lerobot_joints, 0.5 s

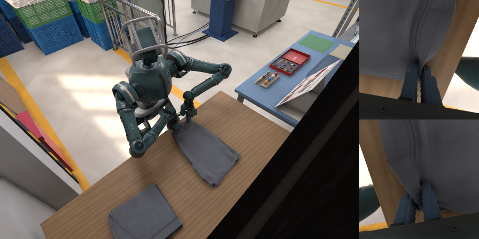R joints 69 29 -96 133 61 -87 15, 264 -48 819, 7 9 -99, 100 -1 7, 11. L joints 83 36 -110 139 62 -74 17, 260 87 819, 7 -11 -99, -100 1 -7, 7. Torso joints 355. Base. Camera 905 -603 1945, -47 44 -76, 72 69 -5
{"right_j1.pos": 68.7, "right_j2.pos": 28.7, "right_j3.pos": -95.7, "right_j4.pos": 133.2, "right_j5.pos": 60.6, "right_j6.pos": -87.4, "right_j7.pos": 15.3, "right_grip.pos": 10, "left_j1.pos": 82.9, "left_j2.pos": 36.0, "left_j3.pos": -110.2, "left_j4.pos": 138.7, "left_j5.pos": 61.9, "left_j6.pos": -74.0, "left_j7.pos": 16.7, "left_grip.pos": 6, "t1.pos": 354.9, "forward.pos": 0.0, "left.pos": 0.0, "turn_left.pos": 0.0}

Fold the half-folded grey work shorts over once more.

{"right_j1.pos": 72.2, "right_j2.pos": 29.2, "right_j3.pos": -90.3, "right_j4.pos": 130.6, "right_j5.pos": 71.0, "right_j6.pos": -88.7, "right_j7.pos": 11.2, "right_grip.pos": 6, "left_j1.pos": 87.5, "left_j2.pos": 38.0, "left_j3.pos": -105.4, "left_j4.pos": 136.7, "left_j5.pos": 74.2, "left_j6.pos": -74.4, "left_j7.pos": 10.1, "left_grip.pos": 4, "t1.pos": 354.6, "forward.pos": 0.0, "left.pos": -0.1, "turn_left.pos": 0.0}
